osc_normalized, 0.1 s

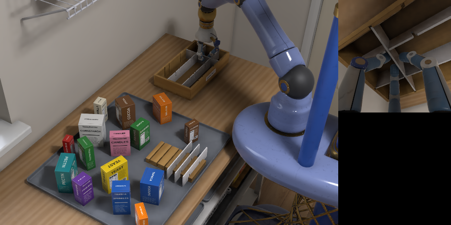R 538 -293 51, -2 1 -100, 88 48 -1, 18, tips 0 -17 146, 15 9 146, -14 8 146. Base. Camera -265 1335 1273, 39 -65 -65, -85 -52 1

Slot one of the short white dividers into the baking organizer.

[0.000, 0.000, 0.046, 0.000, 0.000, 0.000, 0.70, 0.000, -0.006, 0.000, 0.000, 0.000, 0.000, -0.006, 0.003, 0.000, 0.000, 0.000, 0.000]
